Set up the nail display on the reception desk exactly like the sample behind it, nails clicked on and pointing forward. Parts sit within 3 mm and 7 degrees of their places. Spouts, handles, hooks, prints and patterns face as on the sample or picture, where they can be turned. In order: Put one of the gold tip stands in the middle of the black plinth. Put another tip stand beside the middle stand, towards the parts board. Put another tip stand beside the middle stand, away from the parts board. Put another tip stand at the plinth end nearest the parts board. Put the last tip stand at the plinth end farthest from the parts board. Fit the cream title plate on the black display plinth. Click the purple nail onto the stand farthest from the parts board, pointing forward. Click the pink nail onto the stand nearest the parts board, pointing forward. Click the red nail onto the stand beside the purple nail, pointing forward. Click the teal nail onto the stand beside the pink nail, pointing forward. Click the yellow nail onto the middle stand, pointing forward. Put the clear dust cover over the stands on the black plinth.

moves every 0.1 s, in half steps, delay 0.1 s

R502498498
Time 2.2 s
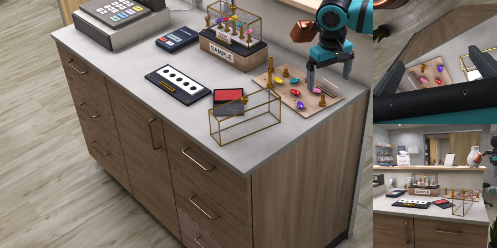C539 R582724561500600500407500464110

B501503499
B504510497
B508520494
B512530491
B516539488
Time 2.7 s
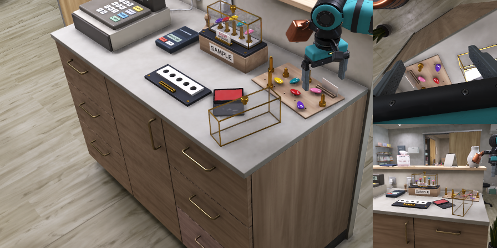C539 R578724563500600500406500465110

R500498498 B519547485
B522554483
B524559482
B526562481
B527564480
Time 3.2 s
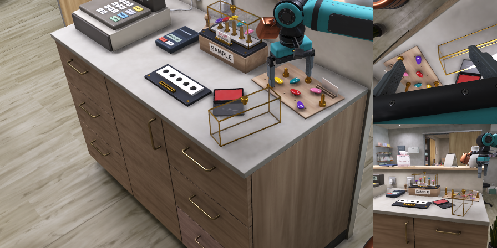C539 R553724572500600500404500470110

B527565480
B526563481
B524560482
B522555483
B520549485
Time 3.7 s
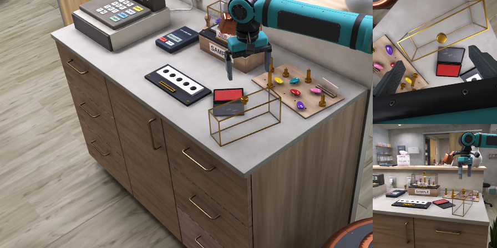C539 R524724584500600500403500477110

B517542487
B514533490
B509523492
B505513496
hold
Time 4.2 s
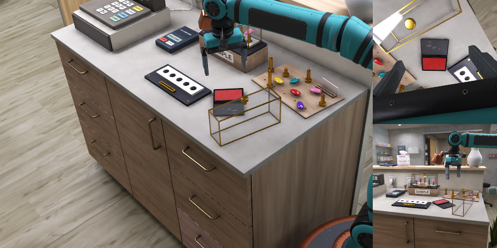C539 R508724592500600500402500481110

hold
hold
hold
hold
hold
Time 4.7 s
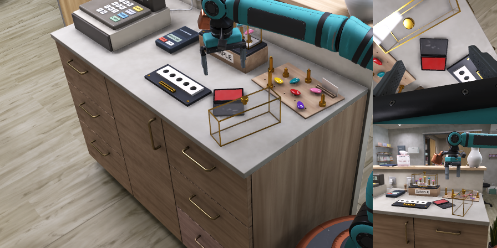C539 R508724592500600500402500481110

hold
R513502508500492500460
R527506523500482500460
R549514546500468500460
R569520564500458500460
R583524578500452500460
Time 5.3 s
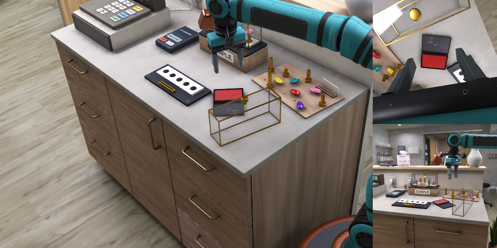C539 R512726597500600500405500469068

R590526585502450500469
R591528586502450500500
R591530588502450500500
R591530586500450500500
R591532588500452500500
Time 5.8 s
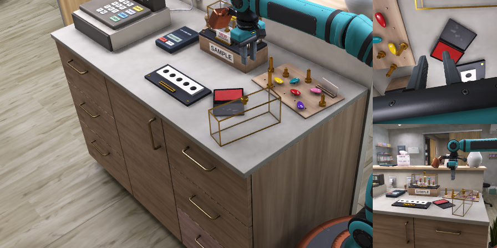C539 R531732615500600500422500437026

R588534585502456500500
R583534578502462500500
R565534561502474500500
R546528542500486500500
R525518522
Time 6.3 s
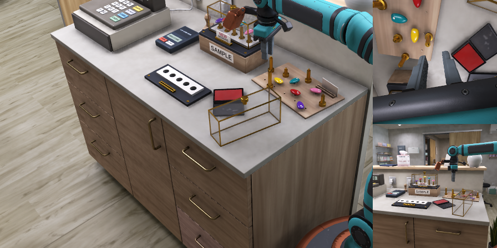C539 R547740632499600500443500418026

hold
R504500501502500498500
hold
hold
hold
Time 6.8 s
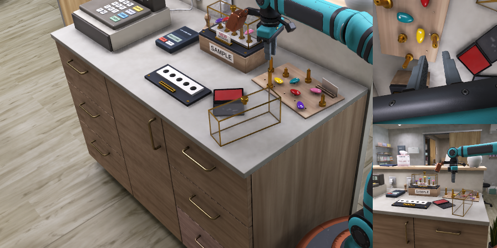C539 R549742633500600500444500417026

hold
hold
R503496496
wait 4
R500512500
R500528500
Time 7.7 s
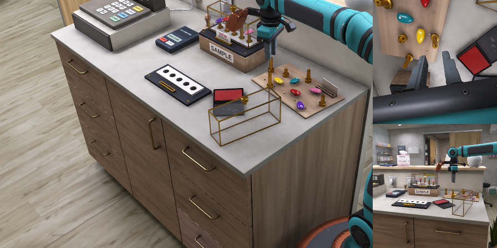C539 R549742633500600500444500417026

R500556500
R500574500
R500582500
R500576498
R502558498
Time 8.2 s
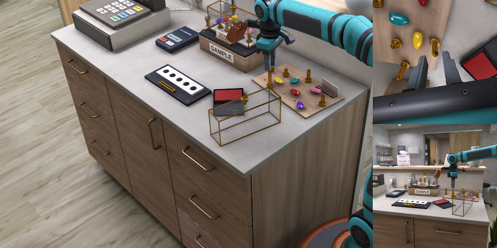C539 R549755634500600500444500417026

R502538498
R502520498
hold
hold
hold
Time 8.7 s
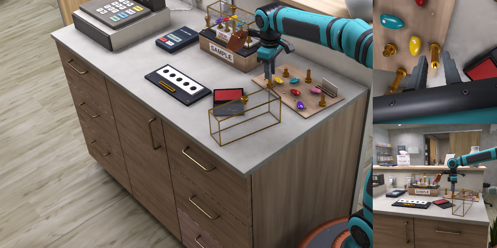C539 R549762634500600500444500417026

R500498498500500500474
hold
hold
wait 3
R500480500
R498458500
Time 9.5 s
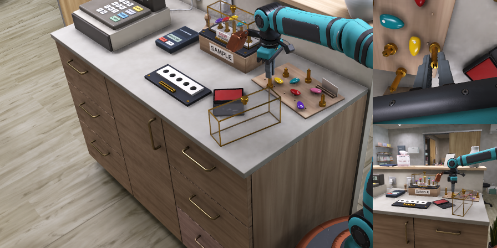C539 R549762634500600500444500417011

R483426503500498500500
R462404508500492500500
R430406517500484500500
R405420523500474500500
R384444528500466500500
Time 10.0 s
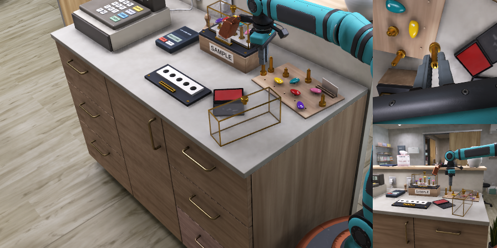C539 R541746636500600501449501414011

R374462530500462502500
R370478530500462502500
R369488532500462502500
R369494532500462502500
R367498531500462502500
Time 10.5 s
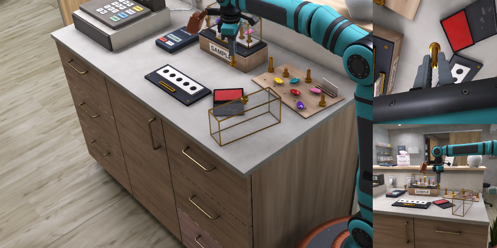C539 R514740642500600500474500403011

R367500531500462500500
R369502532500460500500
R369506532500460500500
R371514532500462502500
R378530529500466502500
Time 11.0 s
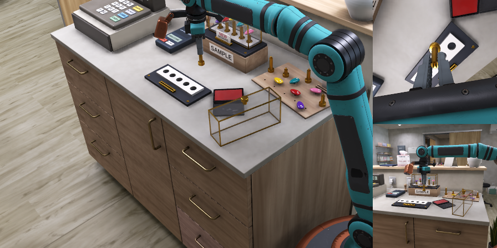C539 R486741650500600500503500400011

R393546525500472502500
R424552518500482502500
R456548509
R483530503
R496514499502498500500
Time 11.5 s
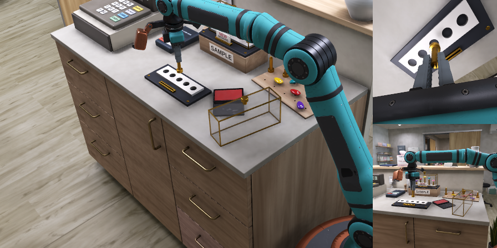C539 R467751654500600500518500402011

hold
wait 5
R504496499
hold
hold
hold
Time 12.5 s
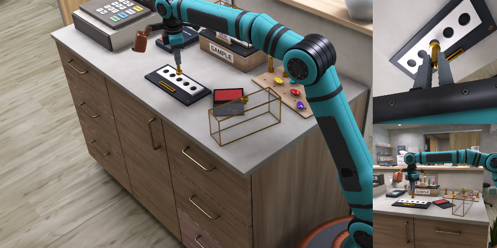C539 R467752654500600500519500402011

R500510498
R498522500
R496534499
R496536499
R500532498
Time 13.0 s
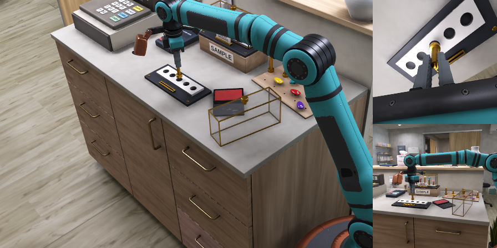C539 R466757654500600500519500402011

R502526498
R502514498
hold
hold
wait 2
R502498498500500500511
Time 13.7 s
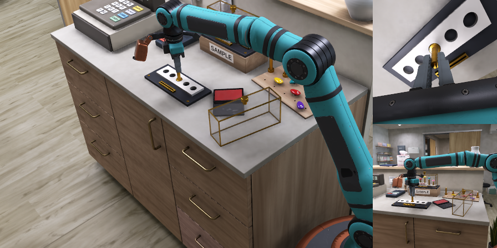C539 R466761654500600500519501402011

hold
hold
hold
R502486498
R504472499
R512446500
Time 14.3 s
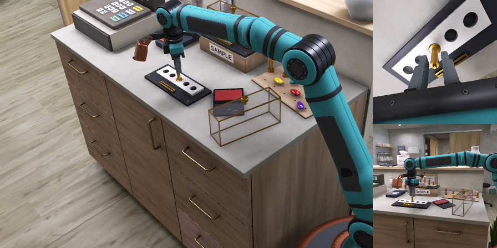C539 R466761654500600500519500402022

R526418500
R550402502
R577406502
R601424504
R619446505
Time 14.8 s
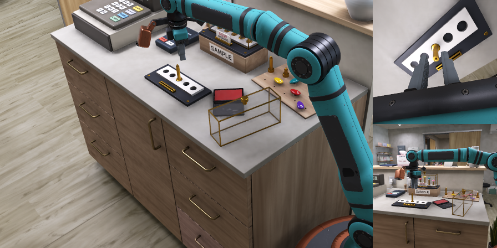C539 R473746655500600500519501402022

R627464506498500500504
R631478507
R633488507
R633494505
R635496506
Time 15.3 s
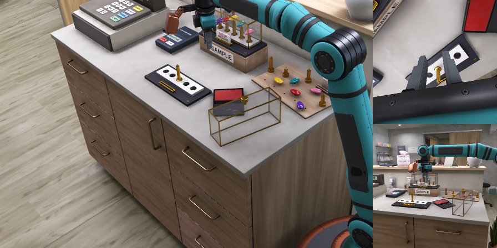C539 R499739656499600499519500402026

R635498506
R635500508
R633504507
R631510507
R631520505
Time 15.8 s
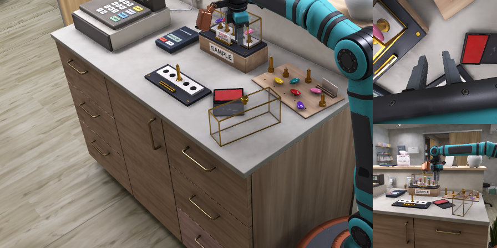C539 R527739658499600499519500402026

R621538505
R607558505
R579568503
R548564502
R523546498
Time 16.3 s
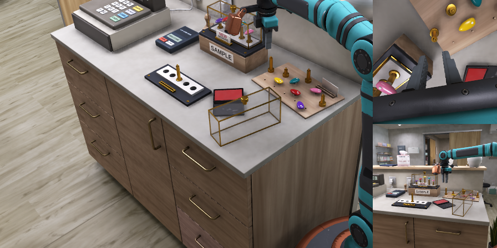C539 R551748660499600499519499402026

hold
R502508498
hold
hold
hold
hold
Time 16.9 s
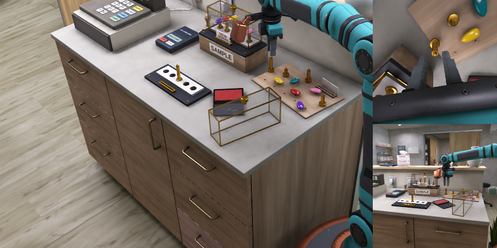C539 R554755660500600500519500402026

R500498498
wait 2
R500510498
R500522498
R500540498
R500546498
R502544498
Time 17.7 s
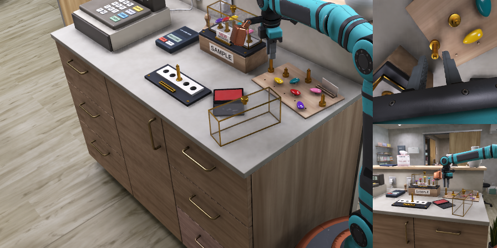C539 R553759660500600499519499402026

R502532498
hold
R500506498
hold
R500498498502500500474
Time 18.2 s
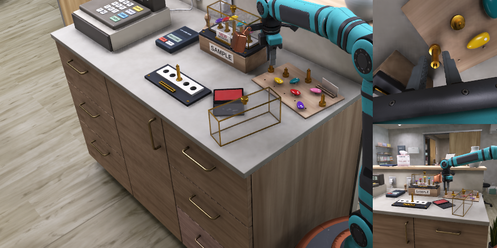C539 R553765660500600499519499402026

hold
hold
hold
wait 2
R502480498
R500460498
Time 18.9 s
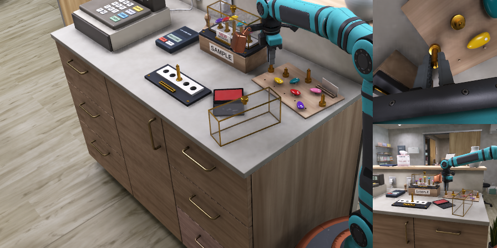C539 R553765660500600500519500402012

R492428497500502500500
R479404495500504500500
R455392491500508500500
R433396487500514500500
R409416483500518500500
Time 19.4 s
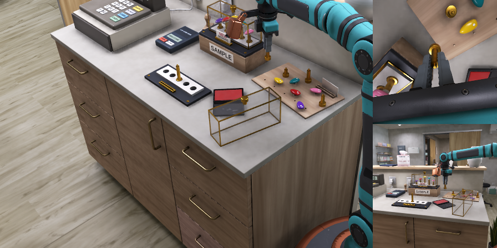C539 R549748659500600500516500401012

R394436481500522500500
R382458479500522500500
R374472478500524502500
R372486477500524502500
R372492475500524502500
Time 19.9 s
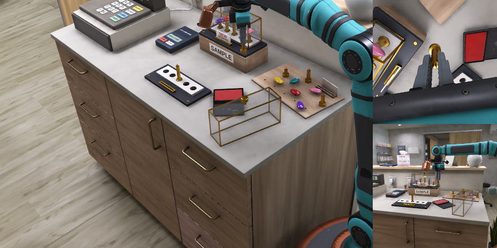C539 R525737655500600500500500400012

R372496475500522502500
R372498475500522502500
R374502478500522500500
R374510478500522500500
R378522478500524500500
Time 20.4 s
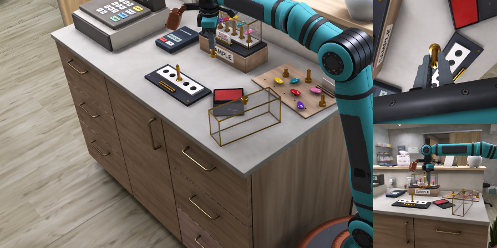C539 R497737651501600500483500401012

R382536479500522502500
R398558479500520502500
R417574485500516502500
R449574488
R475558494
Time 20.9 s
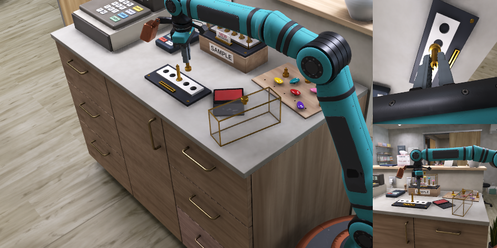C539 R474749647500600500468500405012

R494534497
R500514498
hold
hold
hold
hold
